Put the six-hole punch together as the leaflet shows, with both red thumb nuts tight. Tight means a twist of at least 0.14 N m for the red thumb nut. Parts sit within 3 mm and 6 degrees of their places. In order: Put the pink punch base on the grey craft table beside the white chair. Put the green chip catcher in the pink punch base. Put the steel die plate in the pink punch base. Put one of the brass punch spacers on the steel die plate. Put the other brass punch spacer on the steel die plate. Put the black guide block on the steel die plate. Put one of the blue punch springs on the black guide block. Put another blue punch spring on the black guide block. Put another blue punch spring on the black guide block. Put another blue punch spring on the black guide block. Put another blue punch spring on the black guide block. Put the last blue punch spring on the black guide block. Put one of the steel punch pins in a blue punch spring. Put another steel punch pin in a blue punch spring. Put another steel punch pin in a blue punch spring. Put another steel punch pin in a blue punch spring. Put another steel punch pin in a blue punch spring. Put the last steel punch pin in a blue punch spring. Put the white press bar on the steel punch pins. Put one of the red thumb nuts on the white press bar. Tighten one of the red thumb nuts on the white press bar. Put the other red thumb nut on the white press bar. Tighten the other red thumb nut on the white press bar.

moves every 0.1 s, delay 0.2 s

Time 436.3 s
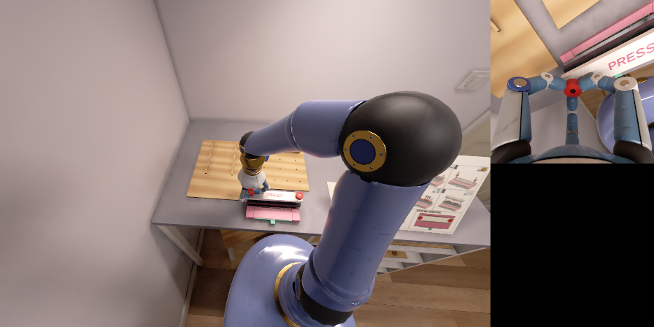C552 R507651335500600500544500410021t500482632i516509632m484509632e538533284 E505552

R501500500500548501500
R500500500500556500500
R500500500499557500500
R500500500499557500500
R500500500499556500500
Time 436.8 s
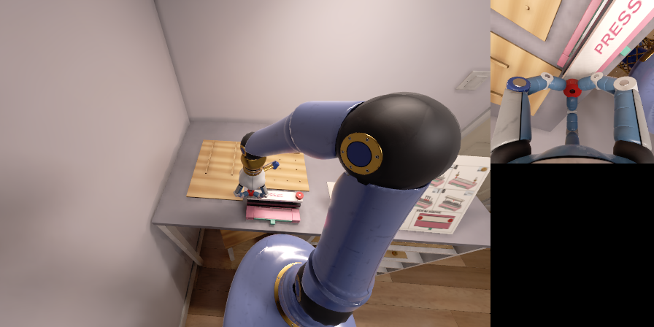C552 R507651335500600501475500403021t500481632i516509632m484509632e536533283 E505552

R500500500500556500500
R500500500500556500500
R500500500499556500500
R500500501499556500500
R500500501500556500500
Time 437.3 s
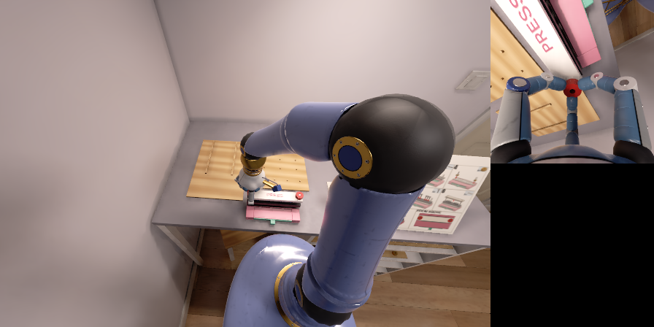C552 R507651334500600500403500474021t500481632i516509632m484509632e534533282 E505552

R500500501500557500500
R500500501499556500500
R500500501499556500500
R500500501500556500500
R500500501500556500500
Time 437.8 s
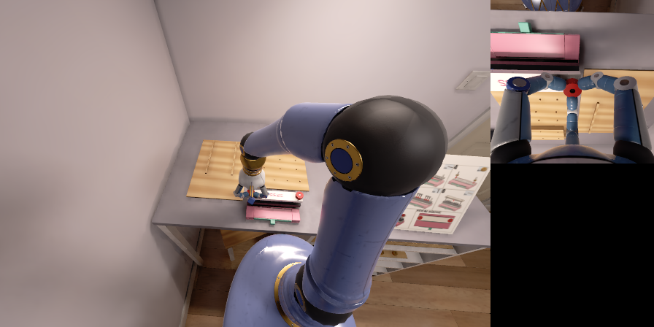C552 R507651335500600500429500571021t500481632i517508632m484509632e532533281 E505552

R500500500500557500500
R500500501500556500500
R500500501500556500500
R500500501500556501500
R501500500500557501500
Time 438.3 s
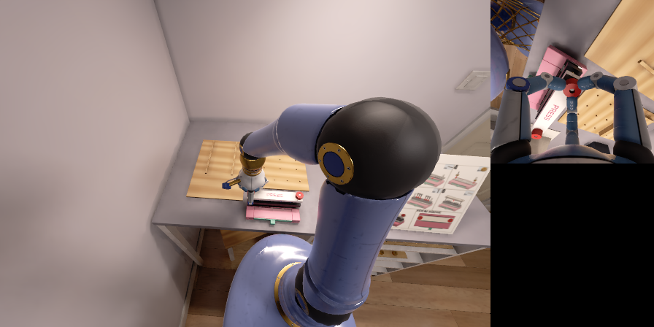C552 R507651335500600500526500597021t500481632i516508632m484509632e530533280 E505552

R501500500500557500500
R500500501499556500500
R500500501499557500500
R500500500500556500500t500504499i492499496m506496496
R500500500500557500500
